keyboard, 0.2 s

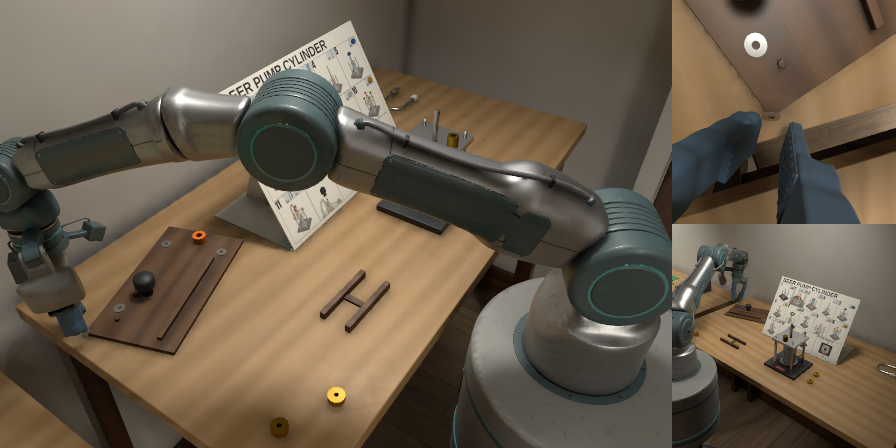R -390 655 585, 9 99 -14, 42 -16 -89, 21. Base. Camera 695, 0 62 78, 100 0 0

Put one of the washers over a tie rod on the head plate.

> d4 r3 w4 i2 e15 l1 x4
